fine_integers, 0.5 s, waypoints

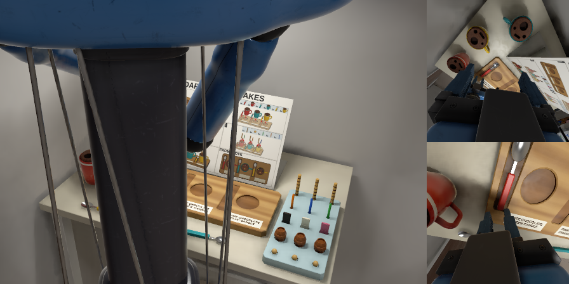R 477 68 59, 0 0 -100, -5 -100 0, 26. L 680 29 278, 0 0 -100, 16 -99 0, 94. Base. Camera -654 -24 843, 85 -13 -51, -14 -99 3
47661,6821,5892,-31391,821,17,2610,67997,2863,27845,-31297,-2510,18,9400,0,0,0

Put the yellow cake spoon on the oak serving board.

42552,10081,5083,-30339,-8183,-19,2610,67994,2848,27841,-31296,-2510,16,9400,3,-5,-1
